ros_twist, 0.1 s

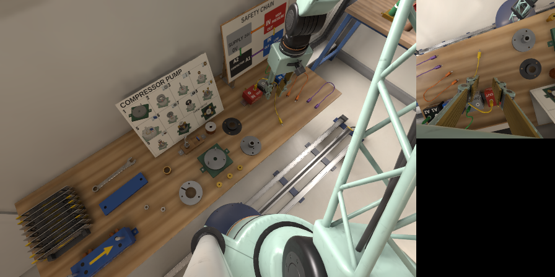R 644 182 145, 2 -5 -100, -61 79 -5, 42. Base. Camera 34 234 840, 37 17 -92, 41 -91 0

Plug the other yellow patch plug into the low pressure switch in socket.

twist: {linear: {x: -0.028, y: -0.099, z: -0.046}, angular: {x: -0.39, y: 0.64, z: -0.14}}
gripper: {position: 0.048}
cmd_vel: {linear: {x: 0.000, y: 0.000}, angular: {z: 0.00}}
